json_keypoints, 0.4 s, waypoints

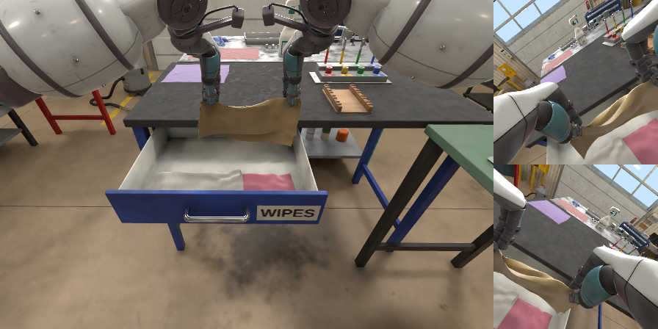R 822 -112 991, -2 1 -100, 100 -1 -2, 0, tips 21 46 155, 30 65 156, 6 65 156. L 821 90 990, -1 0 -100, -100 1 1, 0, tips 22 -49 154, 29 -67 156, 6 -64 154. Base. Head 0 40. Camera 264 0 1234, 77 0 -64, 0 -100 0
{"right": {"points": [825.0, -113.4, 1111.2, 812.5, -112.4, 991.5, 832.5, -112.6, 991.0], "thumb": [21.5, 45.8, 154.5], "index": [30.0, 65.3, 155.7], "middle": [5.9, 64.8, 155.6]}, "left": {"points": [822.9, 89.7, 1109.8, 811.3, 89.7, 990.0, 831.3, 89.4, 989.7], "thumb": [21.7, -48.6, 153.8], "index": [29.5, -67.2, 155.5], "middle": [5.8, -64.1, 153.8]}, "base": [0.0, 0.0, 0.000], "head": [0.000, 0.699]}

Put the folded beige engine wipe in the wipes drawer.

{"right": {"points": [748.0, -115.9, 985.9, 710.3, -114.7, 871.6, 729.8, -115.1, 866.9], "thumb": [22.4, 59.8, 150.5], "index": [29.4, 55.8, 152.3], "middle": [6.3, 59.0, 153.0]}, "left": {"points": [748.3, 88.3, 985.1, 710.7, 88.8, 870.6, 730.2, 88.5, 866.0], "thumb": [21.9, -60.2, 150.0], "index": [29.1, -58.7, 152.6], "middle": [5.9, -62.7, 153.4]}, "head": [-0.002, 0.699]}
